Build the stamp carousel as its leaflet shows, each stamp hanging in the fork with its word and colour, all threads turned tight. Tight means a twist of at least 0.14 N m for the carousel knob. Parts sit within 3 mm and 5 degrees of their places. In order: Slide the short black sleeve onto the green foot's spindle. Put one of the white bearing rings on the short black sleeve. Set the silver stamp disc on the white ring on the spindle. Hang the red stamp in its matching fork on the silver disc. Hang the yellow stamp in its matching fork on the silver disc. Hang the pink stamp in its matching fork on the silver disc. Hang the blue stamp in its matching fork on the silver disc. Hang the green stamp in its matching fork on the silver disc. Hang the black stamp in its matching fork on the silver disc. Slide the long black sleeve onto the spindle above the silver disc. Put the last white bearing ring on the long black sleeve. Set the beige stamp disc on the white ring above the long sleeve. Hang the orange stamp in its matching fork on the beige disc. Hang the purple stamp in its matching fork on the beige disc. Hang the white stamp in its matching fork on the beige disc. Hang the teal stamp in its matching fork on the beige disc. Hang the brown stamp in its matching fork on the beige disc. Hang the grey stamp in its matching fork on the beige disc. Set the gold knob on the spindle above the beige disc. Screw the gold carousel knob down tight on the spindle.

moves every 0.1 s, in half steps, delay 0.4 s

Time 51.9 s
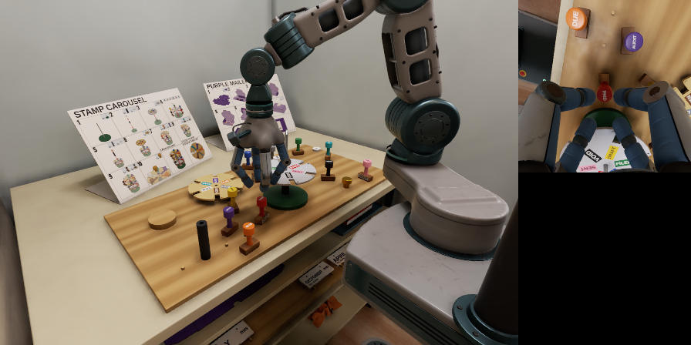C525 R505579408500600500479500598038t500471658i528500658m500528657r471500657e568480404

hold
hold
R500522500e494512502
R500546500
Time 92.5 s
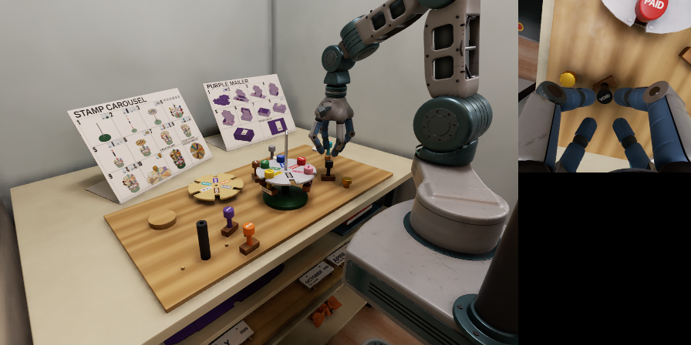C525 R559581463500600500482500598038t500472658i529500658m500529657r472500657e596478414

R500530500500550500500
R500538500500526500500
R500540500
R500526500
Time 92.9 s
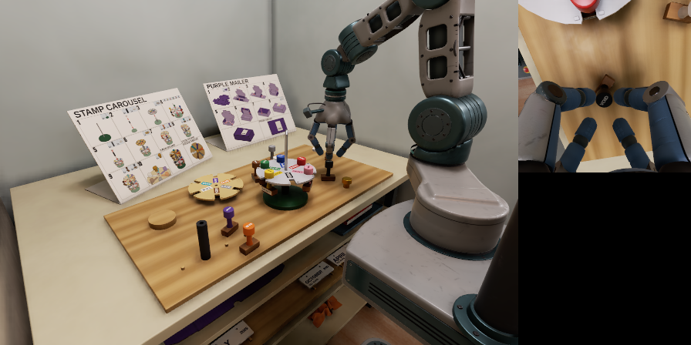C525 R559584464500600500535500594038t500472658i529500658m500529657r472500657e594478414

hold
hold
hold
Rt500506500i494500500m500496501r505500500
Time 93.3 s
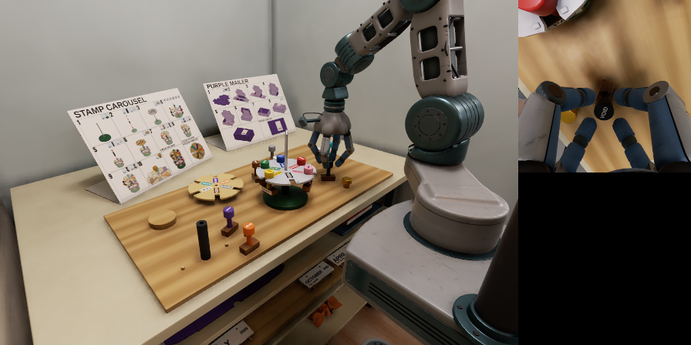C525 R559592464500600500551500586038t500472658i529500658m500529657r472500657e591479418

hold
Rt500506500i494500500m500495500r505500500
Rt500506500i494500500m500494500r505500500
Rt500506500i494500500m500494500r505500500
R500500500500498500500t500506500i494500500m500495500r505500500
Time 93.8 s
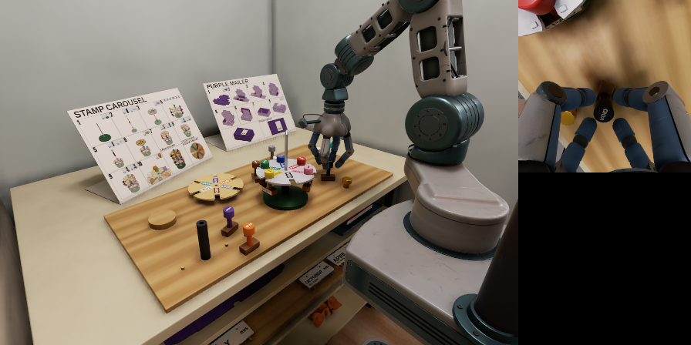C525 R559592464500600500550500586038t500472658i529500658m500529657r472500657e590479419

Rt500503498i495500498m500496498r504500498
R500496500t500507496i488500494m500488494r511500495
R499476498500498500500t500512493i482500490m500482490r517500491
R497452492500490500500t500513493i481500489m500481490r518500490
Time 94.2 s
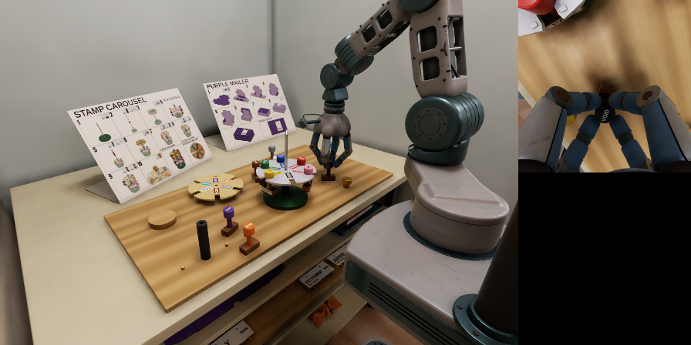C525 R559592464500600500550500586023t500480658i521500658m500522658r478500658e590479419

R490434474500460500500t500512494i482500490
R484428455500430500500
R479434442499412498500
R477442436499404498500
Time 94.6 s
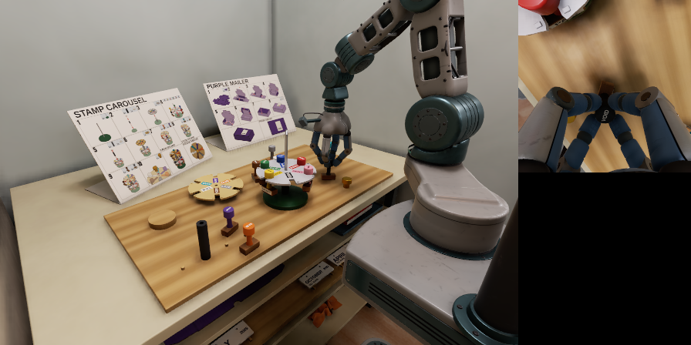C525 R559590464500600500549500587020t500482658i519500658m500521658r480500658e591479417

R472448436499400498500
R472454434497398499500
R471460432497398499500
R469466433498398501500
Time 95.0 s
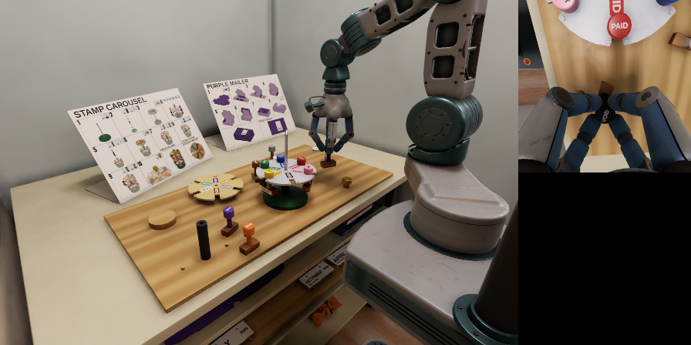C525 R556577457500600501515499599020t500482657i519500658m500521657r480500657e598476406

R468472431498400501500
R466480431499400498500
R464490430499400498500
R461498429497400499500
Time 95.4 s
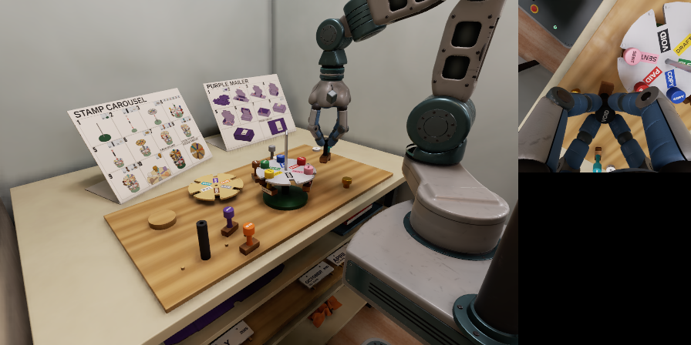C525 R551566443500600501444500583020t500482657i519500658m500521657r480500657e604476399

R461508429498400501500
R459518430500400500500
R457530435500400500500
R458544443498402501500
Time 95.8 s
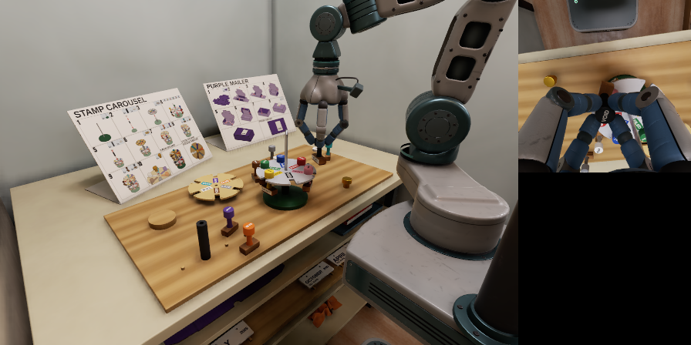C525 R542560426500600501401500511020t500482657i519500658m500521657r480500657e607477399

R464562466498408501500
R472570489500418500500
R483560513500444500500
R491540527500472500500
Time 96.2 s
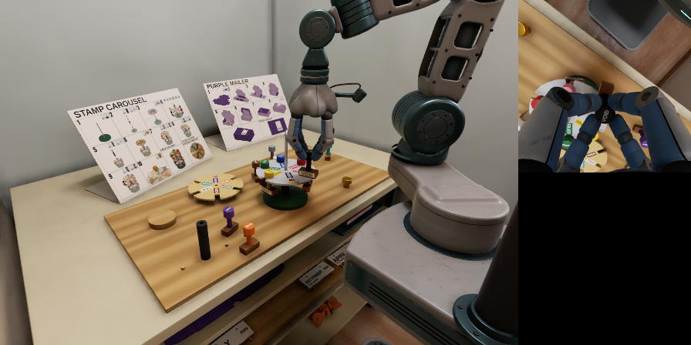C525 R533564411500600501420501440020t500482657i519500658m500521657r480500657e601477402

R497518522501490502500
hold
hold
hold
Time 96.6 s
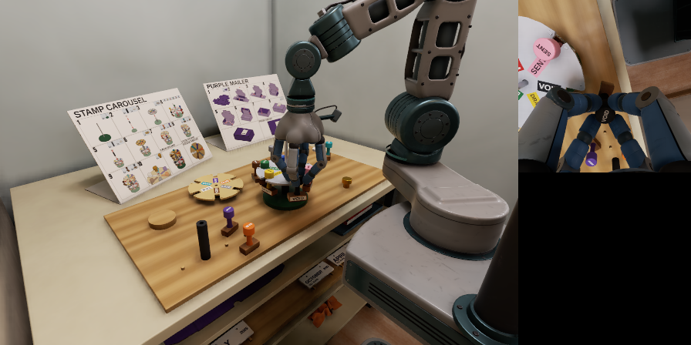C525 R527578407501600500467500406020t500482657i519500658m500521657r480500657e589476403

R497500510497506499500
R497500520497510497500
R495502527
R496500529
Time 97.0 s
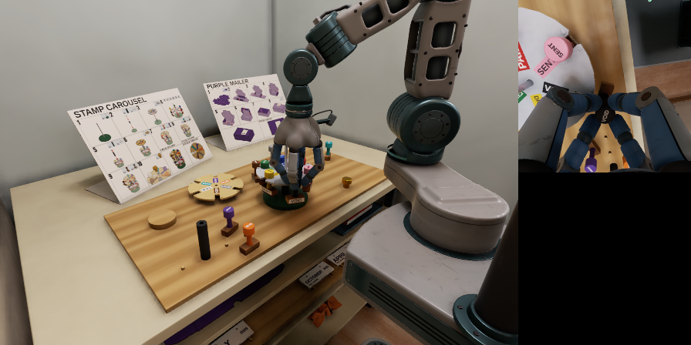C525 R527580410500600500472500404020t500482657i519500658m500521657r480500657e587476403

R498500529500498500500
R498500529
R497504520500498500500
R498508511
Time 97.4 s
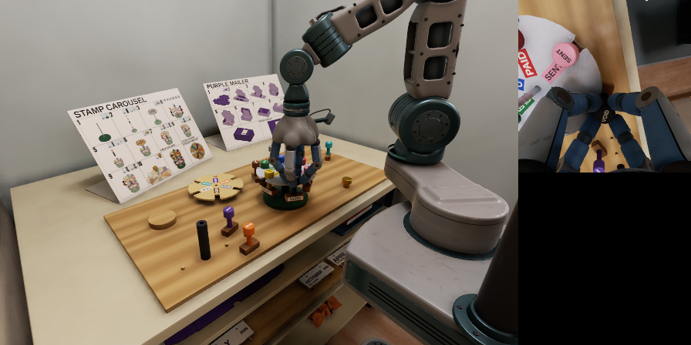C525 R526580414501600499467499406020t500482657i519500658m500521657r480500657e585476404

hold
R501502502
hold
hold
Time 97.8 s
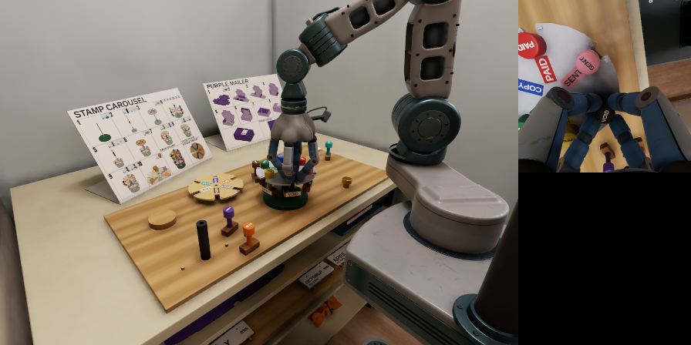C525 R525580419502600498469499405020t500482657i519500658m500521657r480500657e583477405

Rt500508496i486500493m500486493r513500494
Rt500503499i495500498m500495498r504500498
Rt500499500i501500500m500501500r499500500
Rt500497500i503500500m500503500r497500500
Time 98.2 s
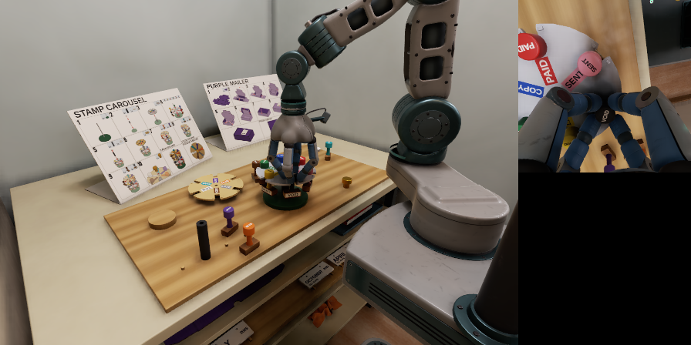C525 R525581420501600498469499405020t500482657i519500658m500521657r480500657e583477405

Rt500495500i505500500m500505500r495500500
R500496500t500490500i509500500m500508500r491500500
R500476500t500493500i507500500m500505500r493500500
R497454497i504500500m500502500r497500500
R486446484500506500500
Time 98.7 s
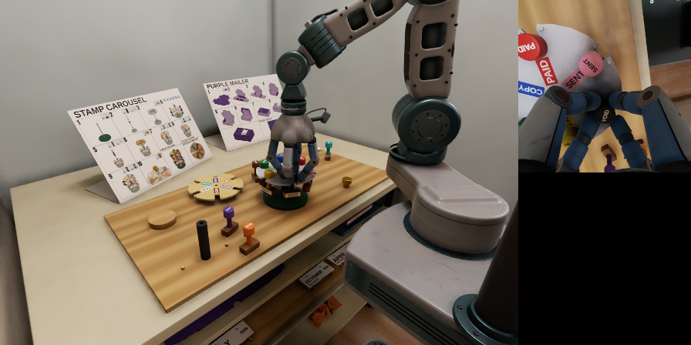C525 R525581420501600499469499405025t500479657i522500658m500524658r478500657e583477405

R471450466500514500500r501500500
R449462442502522499500
R431474421502530499500
R423482411499536498500
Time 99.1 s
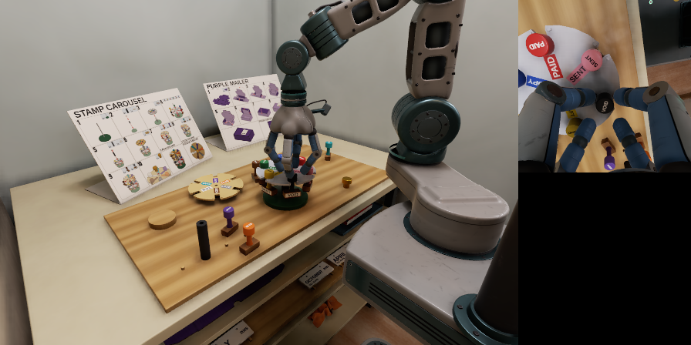C525 R525574419501600499468499405038t500472657i529500658m500529658r471500657e586476404

R420486410500536500500e428508488
R417490413500536500500
R415496418498534501500
R404506424499530503500
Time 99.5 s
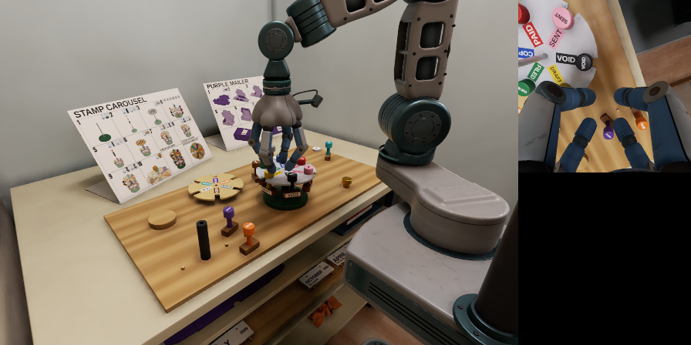C525 R515567408501600500454500411038t500472657i529500658m500529658r471500657e581476403

R402514431501524504500
R410528439501522504500
R423544447501520502500
R452548467499514503500
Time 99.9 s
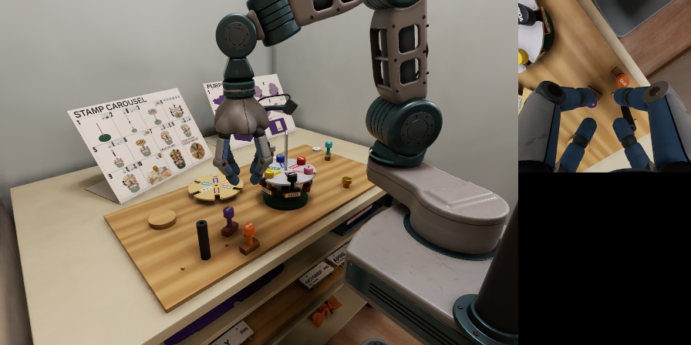C525 R494565387502600499430501428038t500472657i529500658m500529658r472500657e563478399

R478544487
R496524499
R499508503
hold
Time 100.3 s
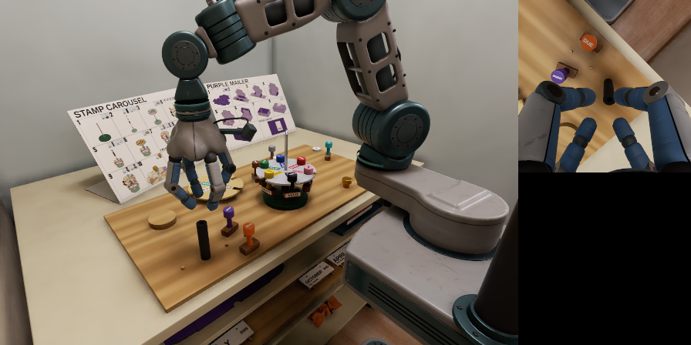C525 R475572375501600500420501440038t500472657i529500658m500529658r472500657e543483391

R503500501
R503504501
R503520501
R503540501
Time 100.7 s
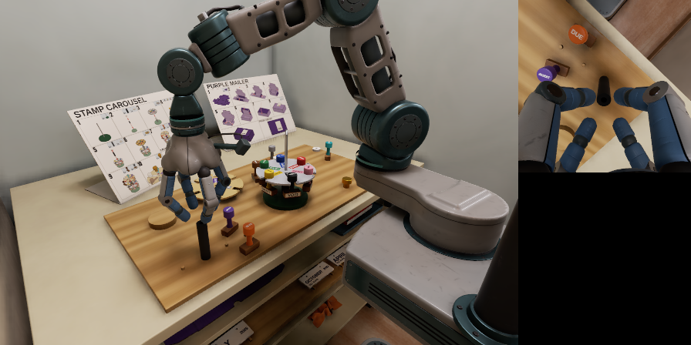C525 R474577374500600500419500441038t500472657i529500658m500529658r472500657e539485389

R501552502
R501556502
R500556500
R500554500
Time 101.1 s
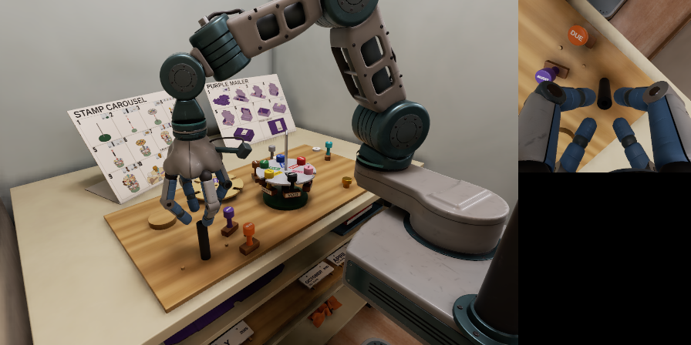C525 R474579374500600500419500441038t500472657i529500658m500529658r472500657e539485389

R500548500
R501538502
R501522502
R500506500
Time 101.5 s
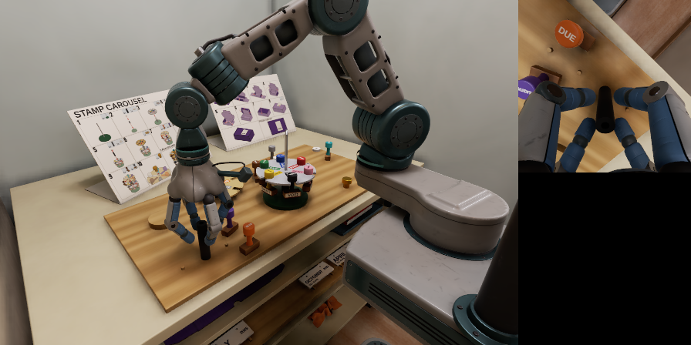C525 R474592374500600500419500441038t500472657i529500658m500529658r472500657e535488389

hold
hold
Rt500505500i494500500m500494500r505500500
hold
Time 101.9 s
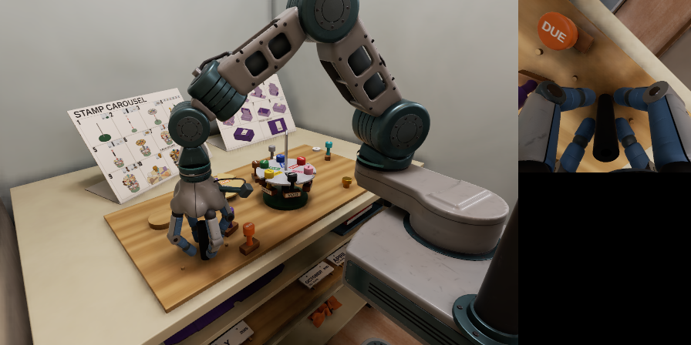C525 R474599374500600500419500441038t500472657i529500658m500529658r472500657e531491388

Rt500505500i494500500m500494500r505500500
Rt500505500i494500500m500494500r505500500
R500500500502502499500t500505500i494500500m500494500r505500500
Rt500505500i494500499m500494500r505500500
Rt500505500i494500499m500494499r505500500
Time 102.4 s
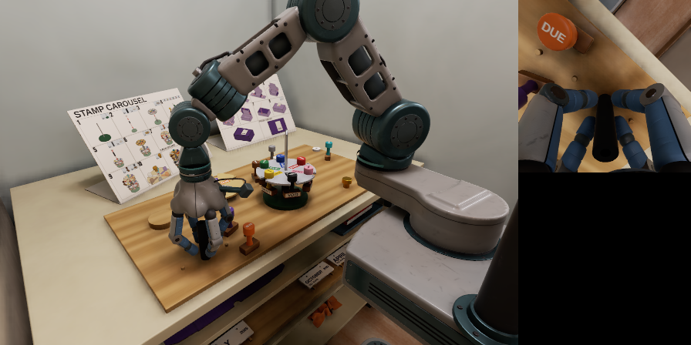C525 R474599374500600500419500441029t500476657i524500658m500524658r476500657e531491388

Rt500501500i497500499m500497499r501500500
Rt500505497i491500496m500491495r507500496
R500498500t500509494i484500491m500484491r514500492
R500480500t500512493i481500489m500480489r518500490
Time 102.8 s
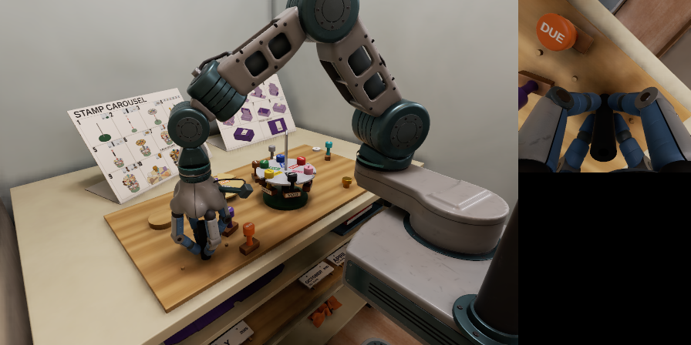C525 R474599374500600500418500442019t500481658i519500658m500519658r480500658e531491387

R503458503m500481490
R512436515498506501500
R524420532500514500500t500510495
R541414553500524500500
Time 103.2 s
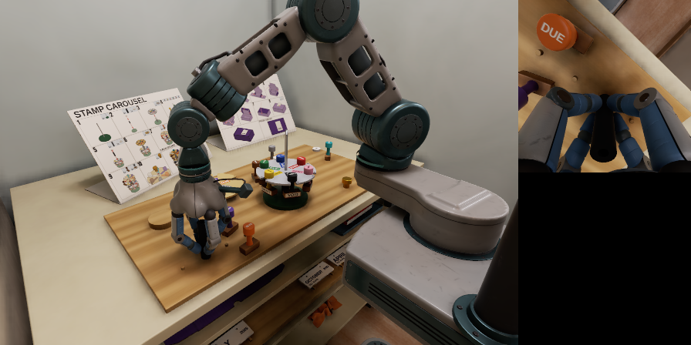C525 R474598374500600500419500442016t500482657i517500657m500517657r482500657e531491387

R552416566500532500500
R560420576499538498500
R561424580499540498500
R561426580499540498500
